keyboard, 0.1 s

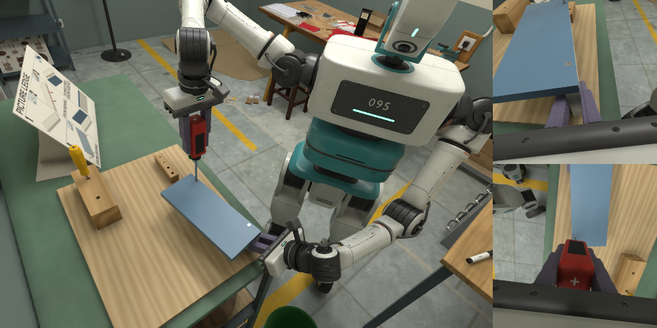R -80 497 557, 0 100 0, -78 0 -62, 42. L 73 713 419, -60 58 54, 67 0 74, 18. Base. Camera 757, 7 70 71, 99 -10 0

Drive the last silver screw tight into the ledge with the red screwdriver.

R> f1 x10 L> x18
